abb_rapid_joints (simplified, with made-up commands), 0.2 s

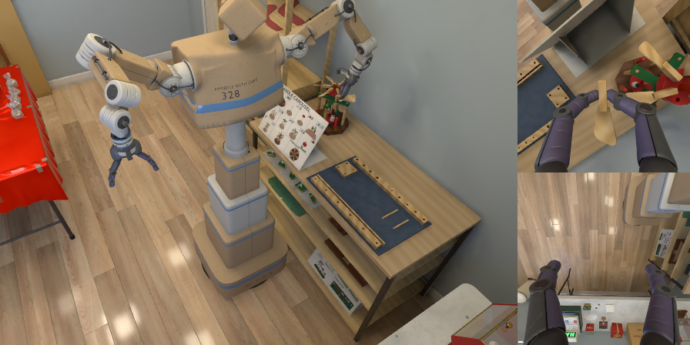R joints -7 132 1 103 -71 38 23, 287 -520 525, 0 0 -100, 0 100 0, 126, tips 0 -74 146, 0 74 147. L joints 27 115 -81 97 -49 30 44, 34 599 313, -16 -26 -95, -83 55 -1, 6, tips 0 11 145, 0 -12 146. Torso joints 747. Base. Camera 1216 -607 1417, -59 36 -72, 51 86 2
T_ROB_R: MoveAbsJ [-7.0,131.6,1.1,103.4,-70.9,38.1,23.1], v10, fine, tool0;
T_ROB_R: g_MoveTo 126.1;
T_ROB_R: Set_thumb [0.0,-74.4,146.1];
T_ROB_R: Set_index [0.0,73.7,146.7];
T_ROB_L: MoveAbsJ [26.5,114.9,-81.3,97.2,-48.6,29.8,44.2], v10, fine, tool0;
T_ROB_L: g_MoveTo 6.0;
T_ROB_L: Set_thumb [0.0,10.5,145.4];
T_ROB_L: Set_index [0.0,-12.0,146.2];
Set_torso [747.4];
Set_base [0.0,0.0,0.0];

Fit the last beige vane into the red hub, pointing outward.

T_ROB_R: MoveAbsJ [-7.0,131.6,1.2,103.4,-70.9,38.1,23.2], v10, fine, tool0;
T_ROB_R: Set_index [0.0,73.6,146.8];
T_ROB_L: MoveAbsJ [22.2,113.4,-86.2,85.5,-44.9,35.8,29.9], v300, fine, tool0;
T_ROB_L: g_MoveTo 0.0;
T_ROB_L: Set_thumb [0.0,-5.0,137.8];
T_ROB_L: Set_index [0.0,11.8,134.4];
Set_base [-0.1,0.1,0.0];
